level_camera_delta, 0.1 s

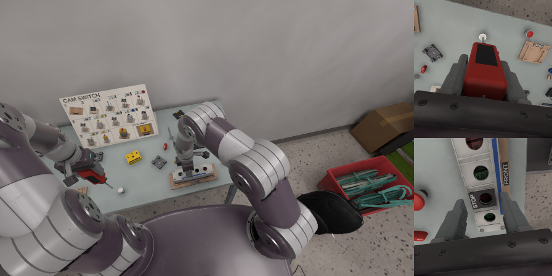R -90 806 373, 0 100 0, 23 0 -97, 53. L -413 608 264, 1 100 1, -96 1 -26, 46. Base. Camera 891, 0 82 57, 100 0 0

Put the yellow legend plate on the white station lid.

R508488523500500500501 L464503483500500501490 B500500500
